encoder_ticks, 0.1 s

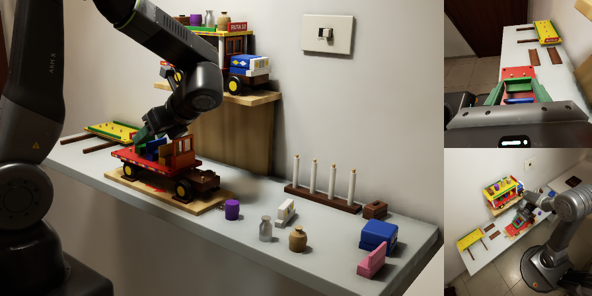R joints 14 23 100 52 79 -123, 416 48 911, 2 79 -61, 100 -2 0, 59. Torso joints 334. Base. Camera -253 -732 1222, 73 61 -32, 64 -77 1
2204,2313,3180,2637,2948,644,59,334,0,0,2048

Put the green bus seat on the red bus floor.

2205,2316,3183,2637,2945,639,49,334,0,0,2048
